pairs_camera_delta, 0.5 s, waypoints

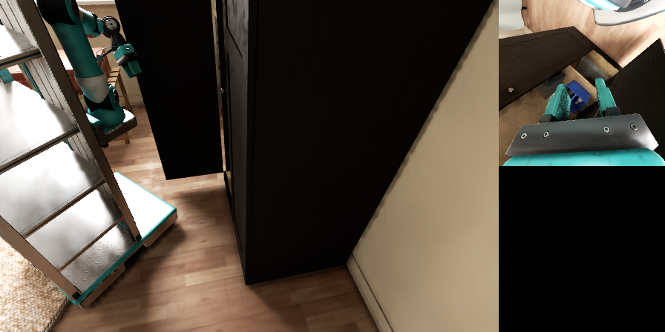R -494 -401 1159, 38 87 32, -68 3 73, 44. Camera 1452, 2 -72 -69

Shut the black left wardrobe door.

position x=-127 y=-17 z=+104 rotation rx=-14.9 ry=-18.0 rz=-13.6
